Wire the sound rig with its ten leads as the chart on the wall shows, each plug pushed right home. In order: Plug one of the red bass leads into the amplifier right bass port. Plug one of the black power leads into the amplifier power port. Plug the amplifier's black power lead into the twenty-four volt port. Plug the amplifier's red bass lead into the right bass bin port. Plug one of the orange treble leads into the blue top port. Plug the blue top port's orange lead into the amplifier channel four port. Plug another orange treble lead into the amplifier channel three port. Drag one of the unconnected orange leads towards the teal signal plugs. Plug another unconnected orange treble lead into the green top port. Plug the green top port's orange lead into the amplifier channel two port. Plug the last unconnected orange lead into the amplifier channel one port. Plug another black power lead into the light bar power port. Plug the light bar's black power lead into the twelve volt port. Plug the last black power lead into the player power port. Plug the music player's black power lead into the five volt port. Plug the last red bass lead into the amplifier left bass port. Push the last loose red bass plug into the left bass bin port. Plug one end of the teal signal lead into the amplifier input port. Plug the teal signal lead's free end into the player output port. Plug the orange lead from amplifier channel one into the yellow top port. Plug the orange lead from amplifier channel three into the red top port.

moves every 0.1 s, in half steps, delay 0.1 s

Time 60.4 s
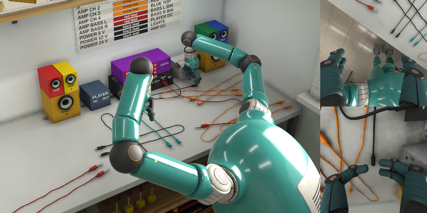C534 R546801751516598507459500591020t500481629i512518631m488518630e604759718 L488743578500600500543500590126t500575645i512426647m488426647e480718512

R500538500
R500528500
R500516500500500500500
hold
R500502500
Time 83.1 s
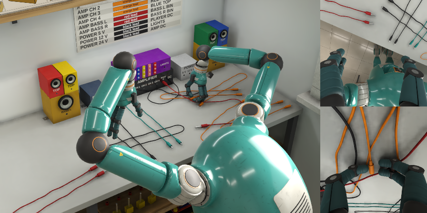C534 R544807722486599490562500421019t500481629i512518631m488517631e622746698 L475743586500600500558500581126t500575645i512426647m488426647e455718522

hold
Rt500500501m500501500
Ri500500501m500502500
Rt500503501i500497501m500496500
R505504503t500504501i500496501
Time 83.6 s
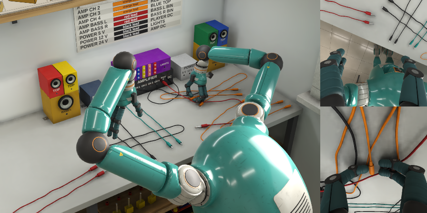C534 R544808722486599490562500421019t500481629i512518630m488518630e621746698 L475743586500600500558500581126t500575645i512426647m488426647e455718522

Rt500504501i500496501m500495500
R505504503t500499500i500495500m500495500
Rt500498500i500495500m500495500
R504504501i500495500m500495500
R502502502i500495500m500495500
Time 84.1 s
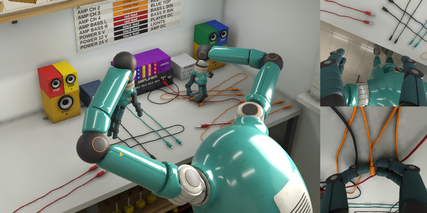C534 R545808723486599490562500421011t500483629i512511630m488511631e622746698 L475743586500600500558500581126t500575645i512426647m488426647e455718522

Ri500495500m500495500
Rt500499501i500495500m500495500
Ri500495500m500500499
Ri500495500m500501500
Rt500504500i500499499m500498499
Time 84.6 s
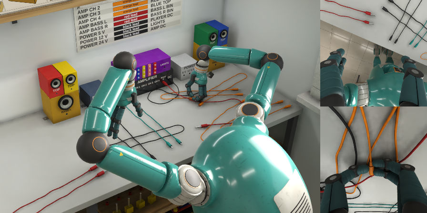C534 R545807723487599490562500421006t500482629i512505631m488506631e622746698 L475743586500600500558500581126t500575645i512426647m488426647e455718522

Rt500505499i500498498m500496499
hold
Rt500505498m500495498
Rt500505498i500497498
Rt500506498m500494497
hold
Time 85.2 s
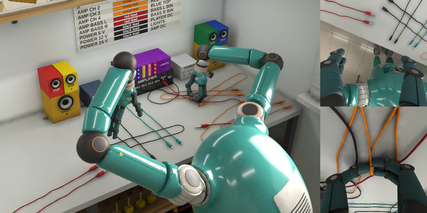C534 R545807723486599490562500421005t500484629i512505630m488507631e622746698 L475743586500600500558500581126t500575645i512426647m488426647e455718522

Rt500507497i500496498m500493497
hold
Rt500508496i500495497m500492496
hold
Rt500509496i500494497m500491496
hold
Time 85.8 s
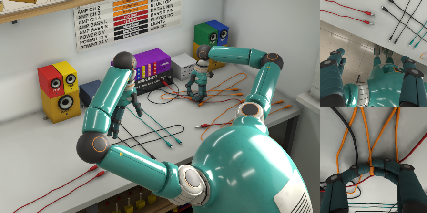C534 R545807723486599490562500421004t500484629i512504630m488507632e622746698 L475743586500600500558500581126t500575645i512426647m488426647e455718522

Rt500510495i500493496m500490495
R500500500
Rt500512494i500492495m500489494
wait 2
Rt500513493i500491495m500488493
Rt500510494i500494496m500492494
Rt500504497i500504498m500501497
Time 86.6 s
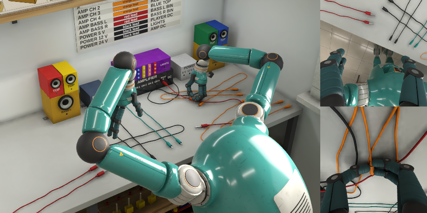C534 R545807723487599490562500421004t500484630i512504631m488507632e622746698 L475743586500600500558500581126t500575645i512426647m488426647e455718522

R500502500t500498500i500512500m500510499
Rt500496500i500514500m500511499
Rt500495501i500512501m500511500
Ri500506500m500505500
Rt500497500i500501500
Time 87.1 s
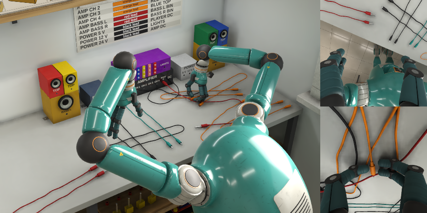C534 R545807723487599490562500421019t500482629i512518631m488517630e622746698 L475743586500600500558500581126t500575645i512426647m488426647e455718522

R500498500
R500478500
R500452500t500500501
R500436500t500501500
R502434500
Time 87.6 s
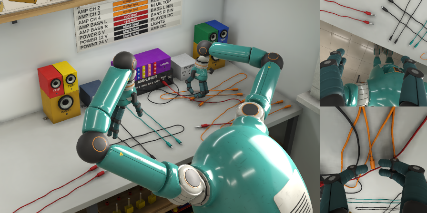C534 R545800723486599490562500421021t500480630i512518630m488518630e622745698 L475743586500600500558500581126t500575645i512426647m488426647e455718522

R500456500t500501500
R500484500
hold
hold
R489488480500504500500
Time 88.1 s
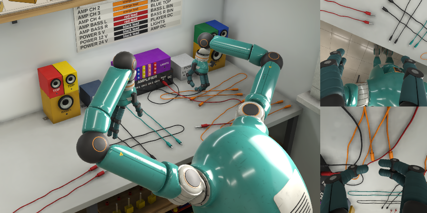C534 R545793723487599490562500421020t500481630i512518630m488518630e621744698 L475743586500600500558500581126t500575645i512426647m488426647e455718522

R480474457500510500500
R470462439500516500500
R466456430498518500500
R469458433498516500500
R476466446498514500500
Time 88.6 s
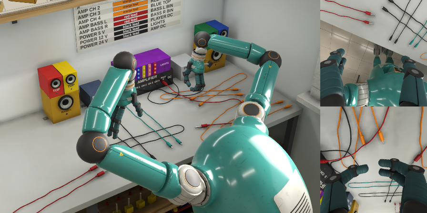C534 R538784709485598491552500414020t500481630i512518630m488518630e619743699 L475743586500600500558500581126t500575645i512426647m488426647e455718522

R484478463498510498500
R489488480500506500500
R496494491500502500500
hold
R500500500
